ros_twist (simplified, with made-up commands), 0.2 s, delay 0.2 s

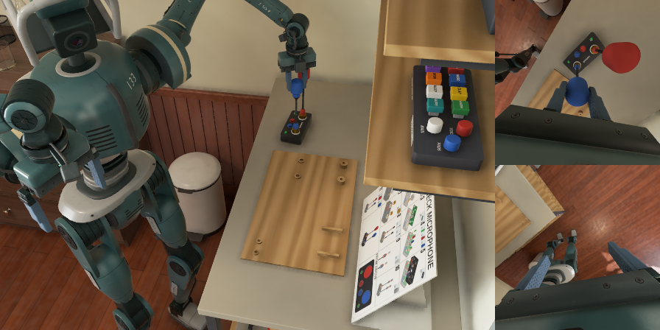R 321 -265 533, 0 0 -100, 0 -100 0, 110. L 232 603 229, 0 0 -100, 66 75 0, 39. Base. Camera 931 -518 1152, -46 55 -69, 80 59 -6

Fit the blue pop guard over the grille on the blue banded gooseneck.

right_twist: {linear: {x: 0.000, y: 0.000, z: 0.000}, angular: {x: 0.00, y: 0.00, z: 0.00}}
right_gripper: {position: 0.110}
left_twist: {linear: {x: -0.002, y: -0.006, z: -0.013}, angular: {x: 0.00, y: 0.00, z: 0.00}}
left_gripper: {position: 0.031}
cmd_vel: {linear: {x: 0.000, y: 0.000}, angular: {z: 0.00}}
